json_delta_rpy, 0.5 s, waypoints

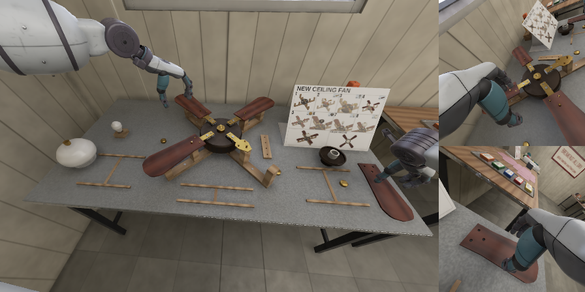R 641 -621 57, 0 -1 -100, 7 -100 1, 76, tips 21 10 153, 30 106 155, 6 107 154. L 741 271 276, 0 0 -100, -77 64 0, 78, tips 21 -9 153, 30 -107 155, 6 -108 154. Base. Camera 216 13 620, 66 11 -75, 16 -99 0

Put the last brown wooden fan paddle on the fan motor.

{"right": {"position": {"x": -0.1, "y": 0.9, "z": -37.1}, "rotation": {"roll": -0.1, "pitch": 0.5, "yaw": 0.5}, "thumb": {"thumb_x": -0.6, "thumb_y": -0.2, "thumb_z": 0.0}, "index": {"index_x": -0.1, "index_y": 0.3, "index_z": 0.0}, "middle": {"middle_x": 0.1, "middle_y": -0.2, "middle_z": 0.0}}, "left": {"position": {"x": 0.4, "y": -0.2, "z": -0.5}, "thumb": {"thumb_x": 0.1, "thumb_y": 0.3, "thumb_z": 0.0}, "index": {"index_x": 0.0, "index_y": 0.3, "index_z": 0.0}, "middle": {"middle_x": 0.0, "middle_y": -0.2, "middle_z": 0.0}}, "base": {"forward": -0.1, "left": 0.0, "turn_left": 0.0}}
